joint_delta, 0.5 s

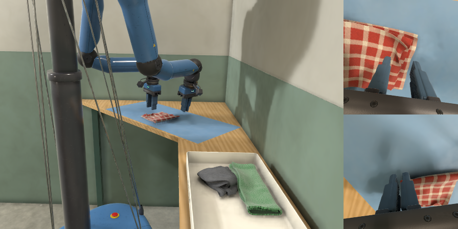R joints -29 12 78 14 -87 -76, 438 45 867, -6 23 -97, -97 -26 0, 9. L joints -11 -18 108 -4 -93 25, 312 189 856, -2 8 -100, -25 97 8, 36. Torso joints 805. Base. Camera -195 -1195 1241, 40 87 -28, 91 -41 2

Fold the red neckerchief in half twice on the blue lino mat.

R500500499500500500501 L465532406465539542496 B500500500
